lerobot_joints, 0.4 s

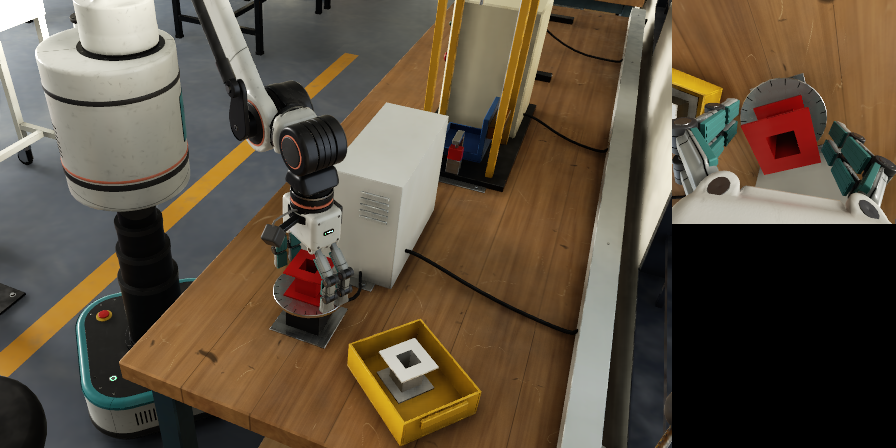R joints 75 61 138 0 90 90, 219 -700 934, 0 0 -100, -26 97 0, 116. Torso joints 261. Camera -48 -1413 1619, 32 74 -60, 93 -37 4
{"j1.pos": 74.9, "j2.pos": 60.6, "j3.pos": 137.6, "j4.pos": -0.1, "j5.pos": 89.9, "j6.pos": 90.0, "grip.pos": 96, "t1.pos": 260.9}

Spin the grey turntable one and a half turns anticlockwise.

{"j1.pos": 74.9, "j2.pos": 60.8, "j3.pos": 137.6, "j4.pos": -0.1, "j5.pos": 90.2, "j6.pos": 136.0, "grip.pos": 96, "t1.pos": 260.9}
